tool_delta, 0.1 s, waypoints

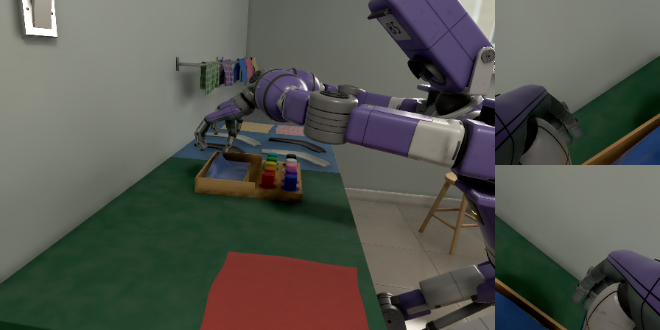R -59 259 1210, -12 99 1, -99 -12 6, 45, tips 15 17 124, 21 77 125, 4 77 125, -13 77 122. L -77 261 1008, -12 99 1, 99 12 -11, 46, tips 15 -16 124, 21 -77 125, 4 -77 125, -13 -77 122. Base. Camera 385, 2 29 96, 100 -6 0

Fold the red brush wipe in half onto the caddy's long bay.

R514498500499500500501t500500500i500500500m500500500r500500500 L485502500500500500501t500500500i500500500m500500500r500500500 B500499500
